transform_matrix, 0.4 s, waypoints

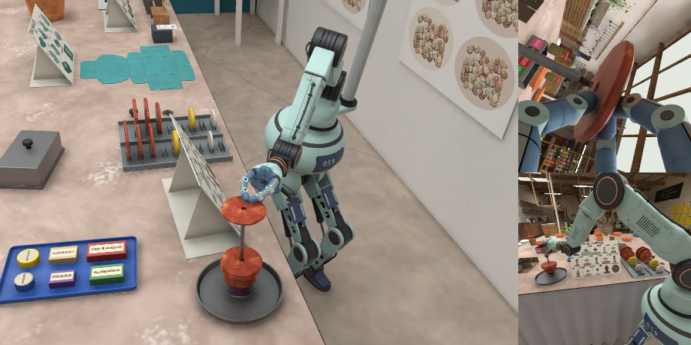R 402 -657 292, 50 -86 0, 0 0 100, 6, tips 0 -15 147, 7 5 145, -7 5 145. Base. Camera 1196 -1258 1060, -65 51 -56, 58 81 6
matrix: 0.865 -0.004 0.502 0.402 0.502 0.003 -0.865 -0.657 0.002 1.000 0.005 0.292; gripper: 0.006; thumb: 0.000 -0.015 0.147; index: 0.007 0.005 0.145; middle: -0.007 0.005 0.145
base: 0.000 0.000 0.000

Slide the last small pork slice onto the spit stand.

matrix: 0.865 -0.003 0.502 0.402 0.502 0.002 -0.865 -0.657 0.001 1.000 0.003 0.282; gripper: 0.000; thumb: 0.000 -0.006 0.142; index: 0.001 0.000 0.141; middle: 0.000 0.000 0.141
